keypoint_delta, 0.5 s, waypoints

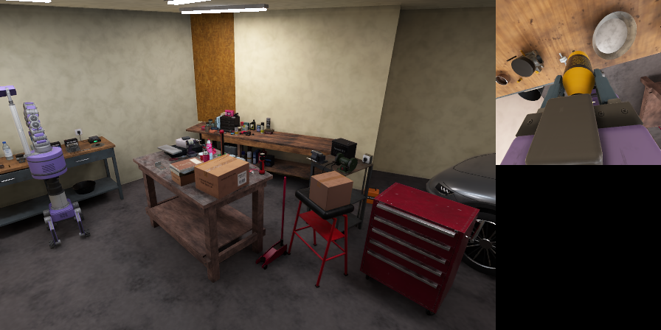R -2559 1162 3368, -1 100 -1, 81 1 58, 58. Base. Camera 1391, 0 40 91, 100 0 0

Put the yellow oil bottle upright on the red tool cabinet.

R501499501505501504493501496 B458482491
